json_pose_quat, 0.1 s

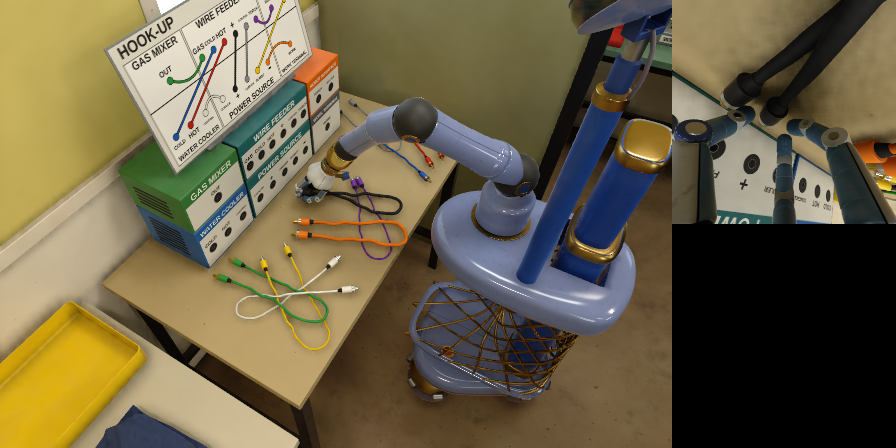R 632 146 829, 53 23 -81, -40 92 0, 29, tips 0 -44 147, 10 6 147, -10 6 146. Base. Camera -34 956 1911, 36 -53 -76, -85 -52 -4
{"arm": {"position": [0.632, 0.146, 0.829], "rotation": [0.300, -0.195, 0.932, 0.062], "gripper": 0.029, "thumb": [0.000, -0.044, 0.147], "index": [0.010, 0.006, 0.147], "middle": [-0.010, 0.006, 0.146]}, "base": [0.000, 0.000, 0.000]}

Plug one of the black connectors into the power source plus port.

{"arm": {"position": [0.628, 0.143, 0.819], "rotation": [0.299, -0.196, 0.932, 0.063], "thumb": [0.000, -0.044, 0.146], "index": [0.010, 0.006, 0.146], "middle": [-0.010, 0.007, 0.146]}}
